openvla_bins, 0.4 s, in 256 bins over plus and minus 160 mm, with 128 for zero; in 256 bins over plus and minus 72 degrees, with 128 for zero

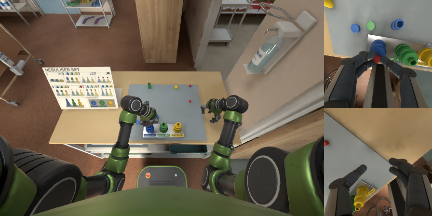R 288 50 805, 0 49 87, 70 63 -35, 51, tips 0 -35 145, 12 33 146, -12 33 147. L -76 93 772, -5 50 86, 100 -3 7, 8, tips 0 13 144, 12 -12 146, -12 -12 146. Base. Head 0 60. Camera 1652, 0 -50 -87

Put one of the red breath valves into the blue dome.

128 128 128 128 128 128 103 128 128 128 128 128 128 128 128 128 127 129 129 128 128 128 15 128 133 130 128 123 130 128 123 130 128 128 128 128 128
